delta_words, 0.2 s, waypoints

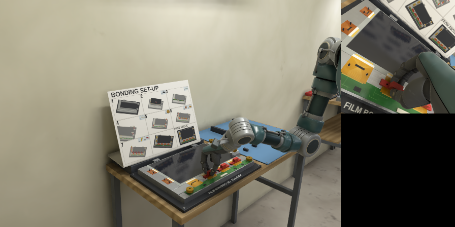R 151 517 927, -3 100 2, -63 -3 78, 7, tips 14 37 124, 23 58 125, 6 59 125, -10 43 56, -22 41 51. Base. Camera 565, 0 30 95, 100 -1 0

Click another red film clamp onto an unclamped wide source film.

R right 2 down 20 tipaway 0 close 7t504524490i498487495m499489495r500499501l500500500 B500500500
